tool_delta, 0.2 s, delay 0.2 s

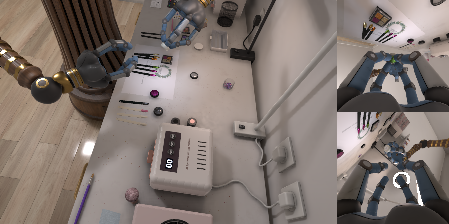R -105 526 572, 79 0 61, 0 -100 0, 43, tips 0 -31 179, 31 0 179, 0 31 178, -32 0 179. L 38 559 692, -60 65 -46, 80 49 -35, 16, tips 0 18 177, 19 0 178, -1 -18 177, -20 0 178. Camera 1442, 6 84 54, 100 -7 0

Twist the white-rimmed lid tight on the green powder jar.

R500500500500500500501t500500500i500500500m500500500r501500500 L484496506515486472485t500497499i492500496m500506497r508500496
